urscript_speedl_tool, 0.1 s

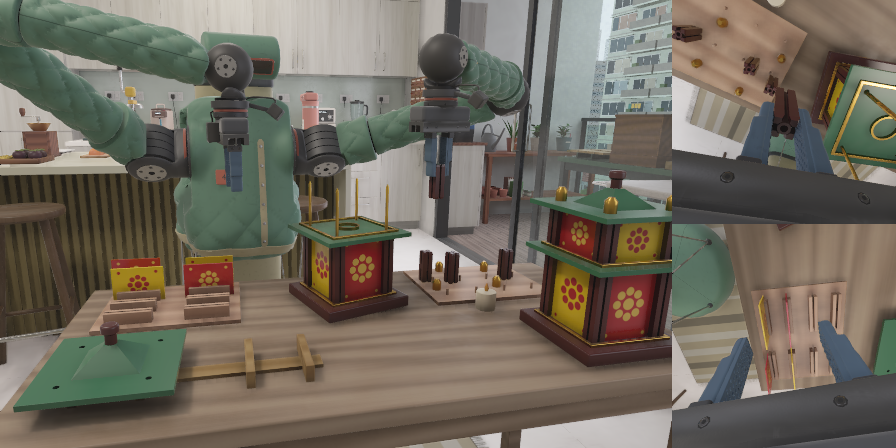R -194 124 908, 0 100 0, 33 0 -94, 64. L 200 100 938, 0 100 1, -90 1 -44, 20. Camera 1115, 0 22 98, 100 -1 0

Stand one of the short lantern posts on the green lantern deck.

speedl(in_tool([-0.215, -0.083, 0.082, -0.02, 0.01, 0.18]), a=5) # right
rq_move(107) # right
speedl(in_tool([0.012, 0.224, -0.107, 0.00, 0.00, -0.11]), a=5) # left
rq_move(255) # left
